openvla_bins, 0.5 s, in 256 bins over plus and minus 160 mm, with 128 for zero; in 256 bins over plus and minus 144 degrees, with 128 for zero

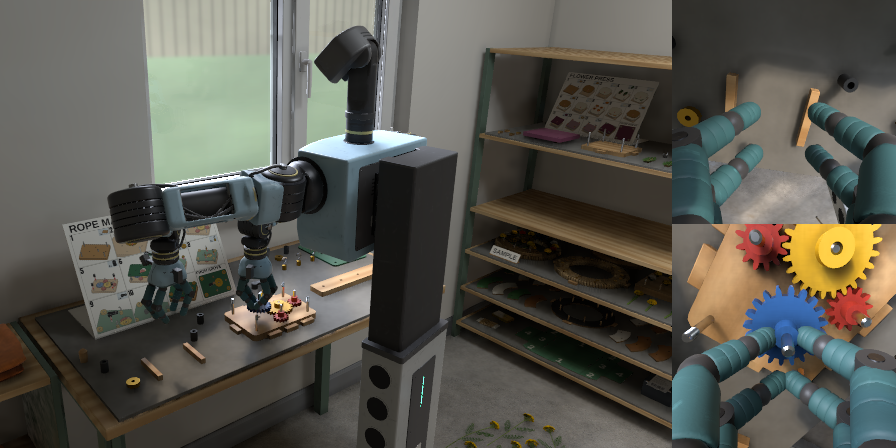R -211 207 1569, -3 94 34, 98 11 -19, 12, tips 18 -12 130, 19 16 131, -19 6 128, -19 -4 128. L -395 208 1409, -4 94 34, 61 -25 76, 33, tips 19 25 131, 19 -25 131, -19 -25 131, -19 25 131. Base. Camera 820, 4 -94 -34

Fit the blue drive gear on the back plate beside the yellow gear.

128 130 129 128 128 128 0 128 128 128 128 128 128 128 128 128 128 128 128 128 128 128 128 128 128 77 128 128 128 128 128 128 128 128 128 128 128 128 128 128 128
